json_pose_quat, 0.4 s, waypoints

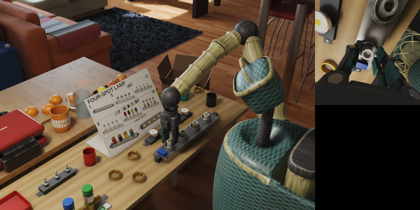R 500 -42 77, 0 0 -100, -100 -9 0, 37. Base. Camera -328 1010 1120, 55 -64 -54, -76 -65 -1
{"arm": {"position": [0.500, -0.042, 0.077], "rotation": [0.002, -0.737, 0.676, -0.001], "gripper": 0.037}, "base": [0.000, 0.000, 0.000]}

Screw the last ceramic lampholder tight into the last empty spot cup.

{"arm": {"position": [0.499, -0.041, 0.076], "rotation": [0.000, -0.828, 0.561, 0.000]}}
